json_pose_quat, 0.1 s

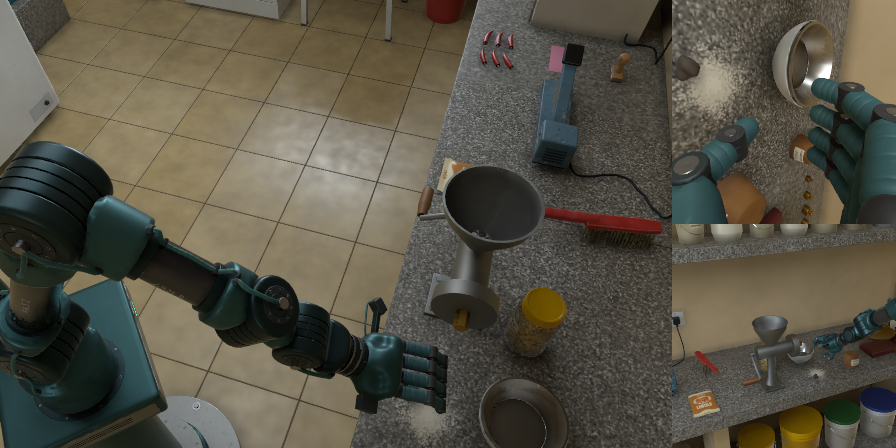R 556 -386 1002, 65 -41 -64, 48 -43 77, 42, tips 0 -31 144, 35 29 146, 12 29 146, -12 29 146, -35 29 146. Camera 282 -603 1867, 28 53 -80, 89 -46 0
{"arm": {"position": [0.556, -0.386, 1.002], "rotation": [0.362, 0.814, 0.395, 0.225], "gripper": 0.042, "thumb": [0.000, -0.031, 0.144], "index": [0.035, 0.029, 0.146], "middle": [0.012, 0.029, 0.146], "ring": [-0.012, 0.029, 0.146], "little": [-0.035, 0.029, 0.146]}}

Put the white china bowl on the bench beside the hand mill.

{"arm": {"position": [0.577, -0.415, 0.971], "rotation": [0.372, 0.787, 0.438, 0.226], "thumb": [0.000, -0.032, 0.144]}}
